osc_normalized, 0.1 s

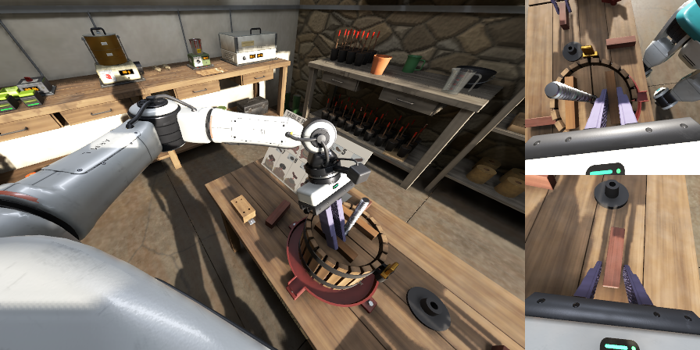R 340 -563 20, 27 51 -82, 88 -47 0, 46. L 395 -46 211, -24 -42 -87, -88 48 1, 19. Base. Camera 144 34 617, 65 30 -70, 42 -91 0

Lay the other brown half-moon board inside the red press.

[-0.003, 0.005, 0.000, 0.000, 0.000, 0.000, 0.90, 0.000, 0.000, 0.000, 0.000, 0.000, 0.000, 0.50, 0.000, 0.000, 0.000]
